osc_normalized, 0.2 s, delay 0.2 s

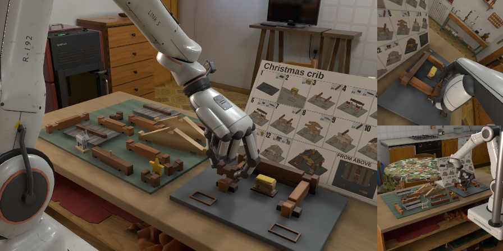R 546 -71 80, 2 1 -100, 4 -100 -1, 47, tips 21 32 177, 34 100 178, 9 101 178, -14 61 79, -31 60 72. Base. Camera -101 -455 502, 72 57 -39, 62 -78 1

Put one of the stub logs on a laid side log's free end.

[0.005, 0.003, -0.042, 0.000, 0.000, 0.000, 0.52, 0.000, 0.000, 0.000, 0.000, 0.000, 0.000, 0.000, 0.000, 0.000, 0.000, 0.000, 0.000, 0.000, 0.000, 0.000, 0.000, 0.000, 0.000]
